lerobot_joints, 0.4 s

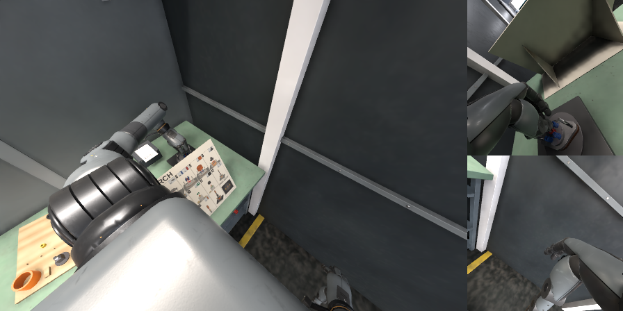R joints -47 17 -28 123 -22 -39 30, 293 -197 834, 1 1 -100, 100 0 1, 96, tips 17 -13 122, 29 106 123, 6 107 125, -18 107 121. L joints -4 60 11 59 100 -92 -117, 339 610 898, 11 -3 -99, -21 98 -6, 5, tips 16 -37 124, 25 -60 125, 6 -58 125, -13 -41 61. Torso joints 795. Base. Head 40 52. Camera 108 49 1544, 48 40 -78, 64 -77 0
{"right_j1.pos": -46.8, "right_j2.pos": 16.6, "right_j3.pos": -27.6, "right_j4.pos": 122.7, "right_j5.pos": -21.8, "right_j6.pos": -39.3, "right_j7.pos": 29.7, "right_grip.pos": 100, "right_thumb_x.pos": 16.8, "right_thumb_y.pos": -12.8, "right_thumb_z.pos": 121.9, "right_index_x.pos": 29.1, "right_index_y.pos": 106.0, "right_index_z.pos": 123.5, "right_middle_x.pos": 5.6, "right_middle_y.pos": 107.0, "right_middle_z.pos": 124.6, "right_ring_x.pos": -18.0, "right_ring_y.pos": 106.8, "right_ring_z.pos": 121.1, "left_j1.pos": -4.2, "left_j2.pos": 60.2, "left_j3.pos": 11.1, "left_j4.pos": 58.6, "left_j5.pos": 100.2, "left_j6.pos": -91.7, "left_j7.pos": -116.6, "left_grip.pos": 5, "left_thumb_x.pos": 16.2, "left_thumb_y.pos": -37.4, "left_thumb_z.pos": 123.6, "left_index_x.pos": 24.7, "left_index_y.pos": -59.7, "left_index_z.pos": 124.6, "left_middle_x.pos": 5.6, "left_middle_y.pos": -57.5, "left_middle_z.pos": 124.8, "left_ring_x.pos": -13.3, "left_ring_y.pos": -41.0, "left_ring_z.pos": 60.8, "t1.pos": 795.3, "forward.pos": 0.0, "left.pos": 0.0, "turn_left.pos": 0.0, "pan.pos": 40.0, "tilt.pos": 51.6}

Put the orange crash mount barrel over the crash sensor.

{"right_j1.pos": -46.8, "right_j2.pos": 16.6, "right_j3.pos": -27.6, "right_j4.pos": 122.7, "right_j5.pos": -21.8, "right_j6.pos": -39.3, "right_j7.pos": 29.7, "right_grip.pos": 100, "right_thumb_x.pos": 16.8, "right_thumb_y.pos": -12.7, "right_thumb_z.pos": 121.9, "right_index_x.pos": 29.1, "right_index_y.pos": 105.9, "right_index_z.pos": 123.5, "right_middle_x.pos": 5.6, "right_middle_y.pos": 107.0, "right_middle_z.pos": 124.6, "right_ring_x.pos": -18.0, "right_ring_y.pos": 106.8, "right_ring_z.pos": 121.1, "left_j1.pos": -4.4, "left_j2.pos": 60.3, "left_j3.pos": 11.3, "left_j4.pos": 58.9, "left_j5.pos": 100.4, "left_j6.pos": -91.8, "left_j7.pos": -116.4, "left_grip.pos": 11, "left_thumb_x.pos": 17.2, "left_thumb_y.pos": -31.4, "left_thumb_z.pos": 123.6, "left_index_x.pos": 24.7, "left_index_y.pos": -61.7, "left_index_z.pos": 124.6, "left_middle_x.pos": 5.6, "left_middle_y.pos": -61.5, "left_middle_z.pos": 124.8, "left_ring_x.pos": -13.3, "left_ring_y.pos": -41.0, "left_ring_z.pos": 66.8, "t1.pos": 795.3, "forward.pos": 0.2, "left.pos": 0.0, "turn_left.pos": 0.0, "pan.pos": 40.0, "tilt.pos": 51.6}
